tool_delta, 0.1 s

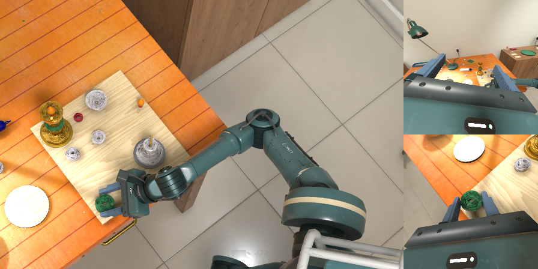R -49 1643 420, -73 68 -8, -11 1 99, 48. L 0 1194 132, -51 7 86, 83 29 47, 110. Base. Camera 1687, 11 93 35, 99 -12 0

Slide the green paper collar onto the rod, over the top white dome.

R515519469493500507495 L500500500 B500500500
